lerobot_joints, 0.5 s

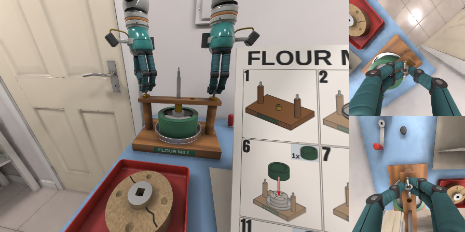R joints 119 62 -112 93 -65 71 68, 500 -221 1003, 0 -2 -100, -92 39 0, 7, tips 0 -11 145, 12 11 146, -12 14 147. L joints 111 15 -91 36 -69 87 64, 582 -25 1002, -1 -1 -100, 93 37 -2, 7, tips 0 11 145, 12 -14 147, -12 -13 146. Torso joints 477. Base. Head -14 24. Camera 198 -23 1065, 88 -23 -41, -25 -97 0
{"right_j1.pos": 119.3, "right_j2.pos": 61.9, "right_j3.pos": -111.6, "right_j4.pos": 93.3, "right_j5.pos": -64.7, "right_j6.pos": 70.7, "right_j7.pos": 68.0, "right_grip.pos": 5, "right_thumb_x.pos": 0.0, "right_thumb_y.pos": -11.5, "right_thumb_z.pos": 145.4, "right_index_x.pos": 11.5, "right_index_y.pos": 11.1, "right_index_z.pos": 145.8, "right_middle_x.pos": -11.5, "right_middle_y.pos": 13.9, "right_middle_z.pos": 146.8, "left_j1.pos": 110.9, "left_j2.pos": 14.7, "left_j3.pos": -90.7, "left_j4.pos": 35.9, "left_j5.pos": -68.5, "left_j6.pos": 87.2, "left_j7.pos": 64.3, "left_grip.pos": 6, "left_thumb_x.pos": 0.0, "left_thumb_y.pos": 11.0, "left_thumb_z.pos": 145.4, "left_index_x.pos": 11.5, "left_index_y.pos": -13.6, "left_index_z.pos": 146.6, "left_middle_x.pos": -11.5, "left_middle_y.pos": -12.9, "left_middle_z.pos": 146.2, "t1.pos": 477.1, "forward.pos": 0.0, "left.pos": 0.0, "turn_left.pos": 0.0, "pan.pos": -14.4, "tilt.pos": 24.1}

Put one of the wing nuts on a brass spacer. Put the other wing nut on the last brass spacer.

{"right_j1.pos": 118.7, "right_j2.pos": 61.7, "right_j3.pos": -111.8, "right_j4.pos": 93.4, "right_j5.pos": -65.1, "right_j6.pos": 70.0, "right_j7.pos": 68.2, "right_grip.pos": 0, "right_thumb_x.pos": 0.0, "right_thumb_y.pos": 0.7, "right_thumb_z.pos": 140.1, "right_index_x.pos": 11.5, "right_index_y.pos": 2.7, "right_index_z.pos": 142.4, "right_middle_x.pos": -11.5, "right_middle_y.pos": 1.0, "right_middle_z.pos": 141.8, "left_j1.pos": 110.4, "left_j2.pos": 14.7, "left_j3.pos": -90.9, "left_j4.pos": 36.3, "left_j5.pos": -68.7, "left_j6.pos": 86.6, "left_j7.pos": 64.5, "left_grip.pos": 0, "left_thumb_x.pos": 0.0, "left_thumb_y.pos": -0.7, "left_thumb_z.pos": 140.3, "left_index_x.pos": 11.5, "left_index_y.pos": -2.8, "left_index_z.pos": 142.6, "left_middle_x.pos": -11.5, "left_middle_y.pos": -3.3, "left_middle_z.pos": 142.5, "t1.pos": 477.2, "forward.pos": 0.1, "left.pos": -0.1, "turn_left.pos": 0.0, "pan.pos": -14.3, "tilt.pos": 24.1}
